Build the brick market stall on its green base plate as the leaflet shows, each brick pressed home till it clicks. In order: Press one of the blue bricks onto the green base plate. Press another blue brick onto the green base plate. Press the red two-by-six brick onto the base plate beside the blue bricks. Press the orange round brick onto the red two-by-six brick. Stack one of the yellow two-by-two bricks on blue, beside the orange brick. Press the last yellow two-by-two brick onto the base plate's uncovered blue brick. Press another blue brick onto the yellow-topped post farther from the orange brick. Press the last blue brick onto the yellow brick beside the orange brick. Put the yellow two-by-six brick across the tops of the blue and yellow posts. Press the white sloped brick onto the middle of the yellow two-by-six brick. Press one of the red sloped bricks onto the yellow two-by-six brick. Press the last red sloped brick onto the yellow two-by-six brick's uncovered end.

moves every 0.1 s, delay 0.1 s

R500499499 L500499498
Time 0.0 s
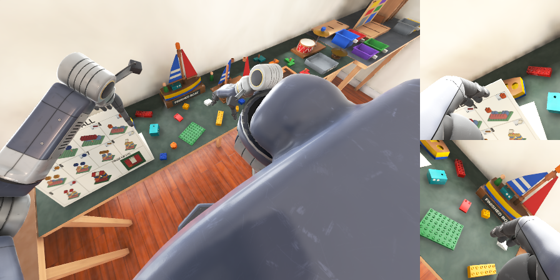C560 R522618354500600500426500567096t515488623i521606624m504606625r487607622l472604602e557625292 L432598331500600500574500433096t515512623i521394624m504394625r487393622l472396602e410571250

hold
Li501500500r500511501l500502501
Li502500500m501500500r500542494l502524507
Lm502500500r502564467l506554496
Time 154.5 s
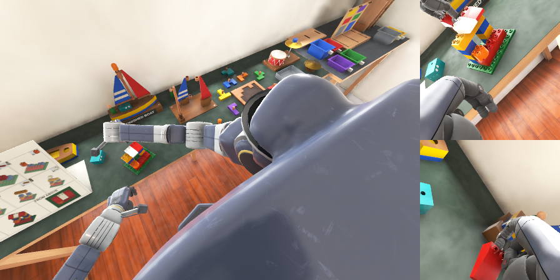C560 R400656343501598520419489558026t517518608i516575607m506544566r491540559l479540553e500609316 L428669272500600500539500408042t515482624i524425625m506424625r490459566l479461560e414603173

R523480458498499497500
R523488459498499497500m500501498r499501499l500501499
R520498463498499497500
R515505469e506507493
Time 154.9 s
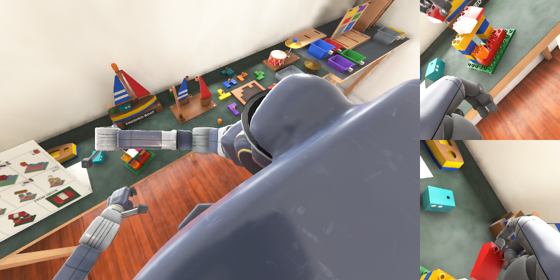C560 R409646326505598517418494557026t517518608i516575607m506544564r490541557l479541552e505614313 L428669272500600500539500408042t515482624i524425625m506424625r490459566l479461560e414603174

R509511480r500501499l500501499
R504514492500500499500
R501510497
R501503499
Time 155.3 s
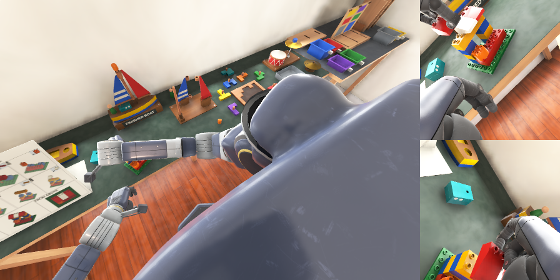C560 R413651317507598516417497556027t517518608i516575607m506545563r490542556l478542551e508617311 L428669272500600500539500408042t515482624i524425625m506424625r490459566l479461560e414603174

hold
hold
R500501501499498499500
R499502502498497498500
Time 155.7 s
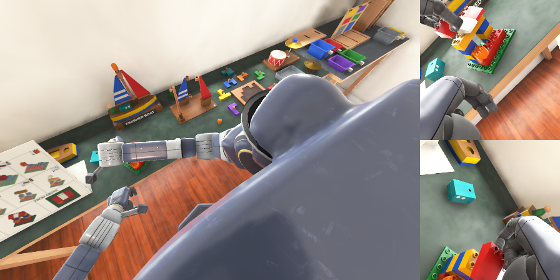C560 R413652316507598516417497556027t517518608i516575607m506545563r490542556l478542551e508617310 L428669272500600500539500408042t515482624i524425625m506424625r490459566l479461560e414603174

R500506502499498498500
R501509501
R502509500
R502507501
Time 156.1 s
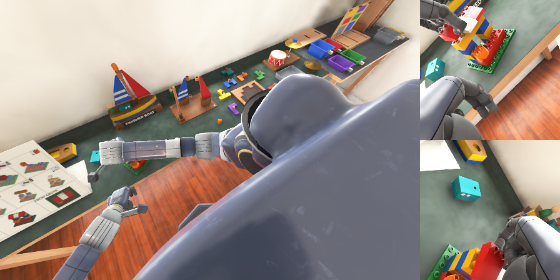C560 R413655317509598515416500554027t517518608i516575607m506545563r490542556l478542551e507616311 L428669272500600500539500408042t515482624i524425625m506424625r490459566l479461560e414603174

R502506501
R501504500
R501502500
hold
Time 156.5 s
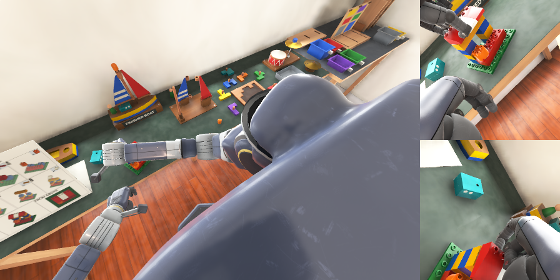C560 R413657317509598515416500554027t517518608i516575607m506545563r490542556l478542551e508617310 L428669272500600500539500408042t515482624i524425625m506424625r490459566l479461560e414603174

hold
Rt499508497i501493498
Rt500499500i500499500
Rt499498500i500501500
Rt500497501i500503500
Rt499496503i499504502
Rt499495505i499506506m500499503r500499502l500499501
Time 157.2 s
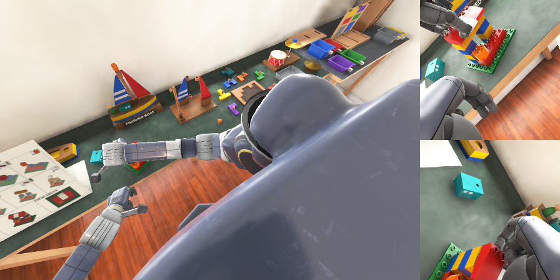C560 R413657317509598515416500554029t516516608i516576607m506545563r490542556l478542551e508617310 L428669272500600500539500408042t515482624i524425625m506424625r490459566l479461560e414603174

Rm500500506r500498506l501497503
Rt499498502m500500506r500499505l500499504
R501496500m500500506r500499503l501498504
R501489500m500499505r500500502l500499506
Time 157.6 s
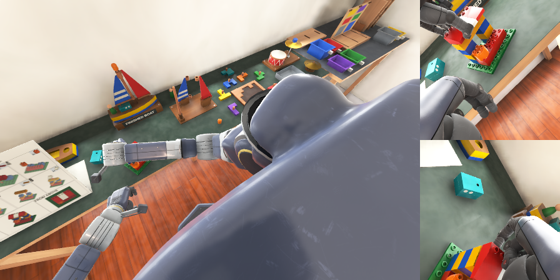C560 R413657317509598515416500554037t516512613i515582613m506544567r490541559l478540553e508617310 L428669272500600500539500408042t515482624i524425625m506424625r490459566l479461560e414603174

R501484500m500499505r500500502
R501484499r500500502
R505488497502500503500r500500502
R512495492504499507500r500500502
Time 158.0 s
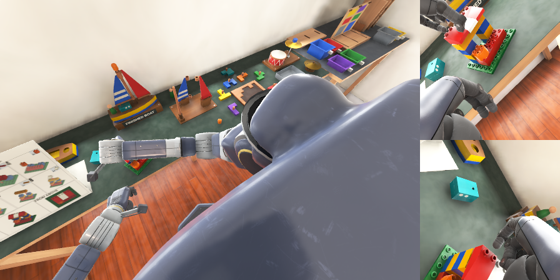C560 R413652317509598515416500554036t515512613i515582613m506543574r490541563l478539559e507616311 L428669272500600500539500408042t515482624i524425625m506424625r490459566l479461560e414603174

R517502489505499509500r500500502
R516505488506500509500r500500502l501500500
R512507491504500507500
R506509496e511504495
